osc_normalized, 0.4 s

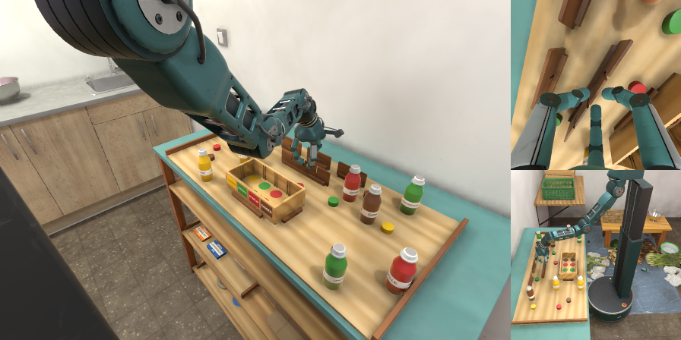R 649 60 69, 0 0 -100, -96 27 0, 23, tips 0 -20 153, 17 10 152, -17 10 152. Base. Camera -79 -257 577, 66 49 -57, 57 -82 -4

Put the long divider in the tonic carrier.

[0.003, -0.003, -0.009, 0.000, 0.000, 0.000, 0.72, 0.000, 0.018, 0.000, -0.014, -0.008, -0.001, 0.014, -0.008, -0.001, 0.000, 0.000, 0.000]
